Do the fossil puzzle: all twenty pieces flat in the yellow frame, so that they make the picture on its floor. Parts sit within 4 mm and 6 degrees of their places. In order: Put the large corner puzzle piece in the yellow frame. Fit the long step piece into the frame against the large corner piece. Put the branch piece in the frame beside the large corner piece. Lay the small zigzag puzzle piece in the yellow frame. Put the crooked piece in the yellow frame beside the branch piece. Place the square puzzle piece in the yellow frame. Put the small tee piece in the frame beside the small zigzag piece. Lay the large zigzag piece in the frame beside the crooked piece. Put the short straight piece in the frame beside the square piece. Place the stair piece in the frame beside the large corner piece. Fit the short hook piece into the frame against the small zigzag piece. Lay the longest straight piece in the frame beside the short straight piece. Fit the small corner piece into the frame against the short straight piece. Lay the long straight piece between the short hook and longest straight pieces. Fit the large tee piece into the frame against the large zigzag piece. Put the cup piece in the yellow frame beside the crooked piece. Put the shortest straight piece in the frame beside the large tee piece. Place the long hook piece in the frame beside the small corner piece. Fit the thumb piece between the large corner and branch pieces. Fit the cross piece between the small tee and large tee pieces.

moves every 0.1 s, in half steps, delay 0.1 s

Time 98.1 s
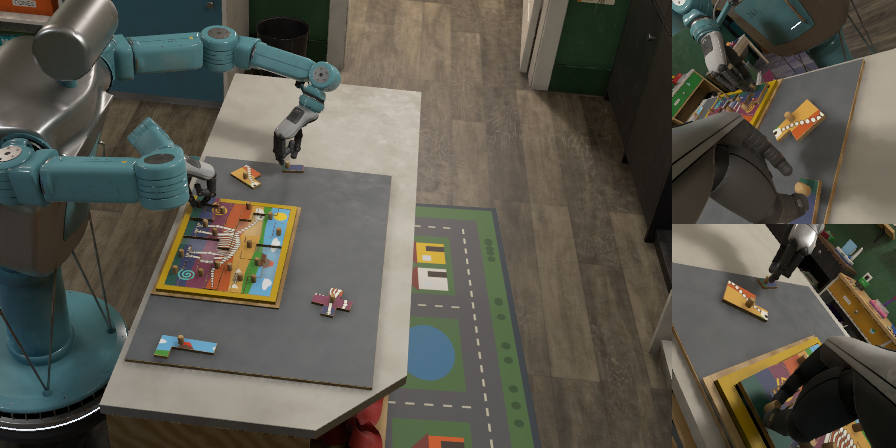C538 R434813657501600500596499529001t515536625i516559625m506544569e430746582 L483814708500600500568500573011t515472624i515435625m506456574e437760746

R500510500 L500512500t500496500i500504500
R500510500e500498504 L500506500t500496500i501504500
R500508500 Lt500496500i501505500
R500504500 Lt500496500
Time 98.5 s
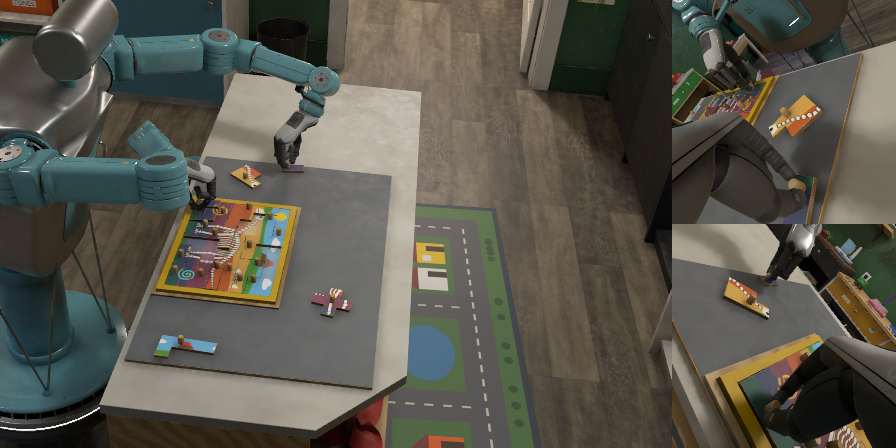C538 R434815657501600500596499529001t515535625i516558625m506544569e430746582 L483816708500600500568500573003t515467624i516441625m506456574e437761745

Lt500499500i500501500
L500502500t500497499i500503499m500500499
Li500503498m500500497
Lt500495499i500505499
Li501505499m500500497
Lm500500497
R502498500499500506500
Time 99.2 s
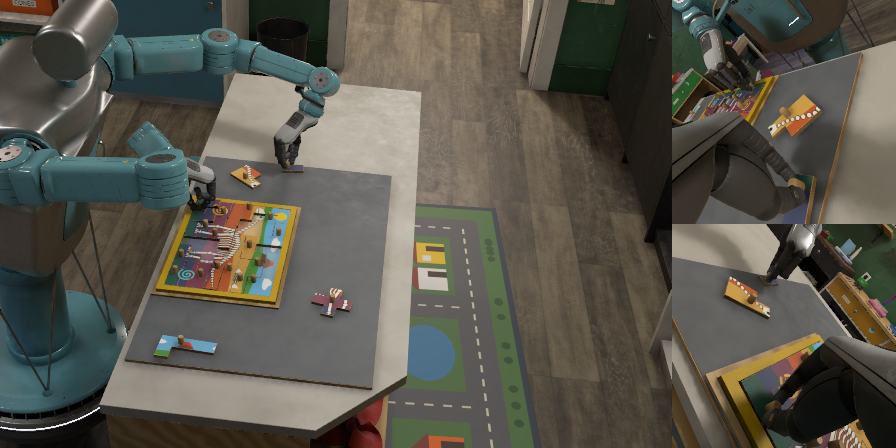C538 R434815657501600500596499529001t515535625i516558625m506544569e430746582 L483816708500600500568500573001t515466625i516443626m506456571e437761745

R504492500497502514500
R504488502497502514500
R502492502499500508500
R500500500
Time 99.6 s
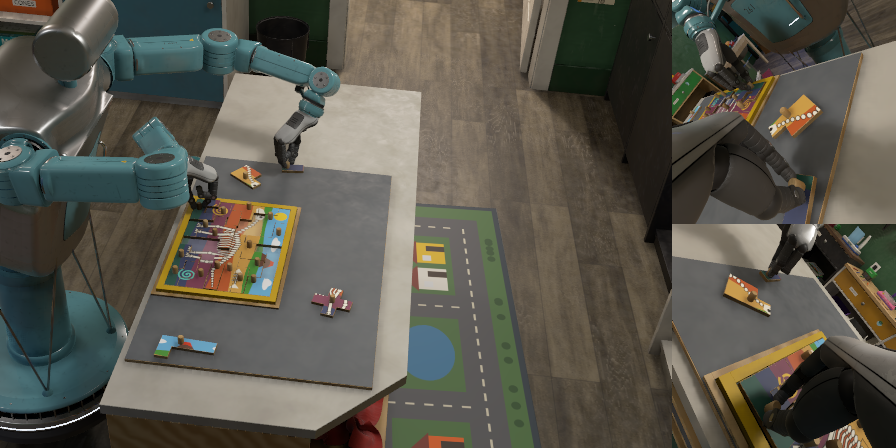C538 R435813657493600498596507528001t515535625i516558625m506544569e429745581 L483816708500600500568500573001t515465625i516443626m506456569e437761745

R500506500
R500510500
R500510500
R500508500
